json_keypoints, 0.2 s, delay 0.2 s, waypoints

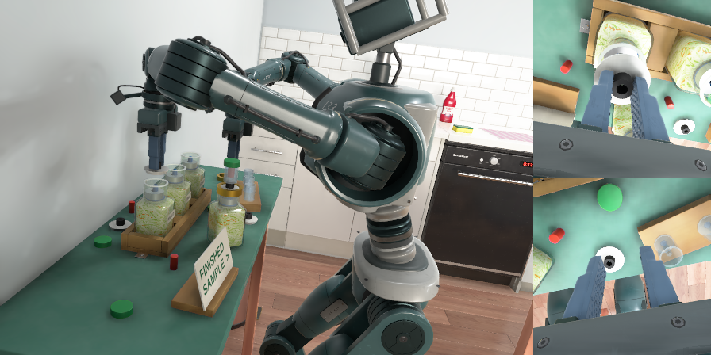R 351 -183 152, 0 0 -100, -1 -100 0, 34. L 473 61 197, 0 0 -100, 0 -100 0, 18. Base. Camera 145 936 485, 9 -95 -31, -98 -13 11
{"right": {"points": [350.4, -182.2, 272.3, 351.3, -155.8, 152.2, 350.5, -209.4, 152.4]}, "left": {"points": [472.4, 61.6, 317.0, 472.6, 42.3, 197.0, 472.7, 80.6, 196.9]}, "base": [0.0, 0.0, 0.000]}

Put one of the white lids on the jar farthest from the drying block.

{"right": {"points": [350.6, -182.5, 272.1, 351.6, -156.1, 152.1, 350.7, -209.7, 152.2]}, "left": {"points": [472.8, 61.8, 306.6, 472.4, 46.1, 186.6, 472.4, 78.5, 186.7]}, "base": [-0.2, -0.2, 0.000]}
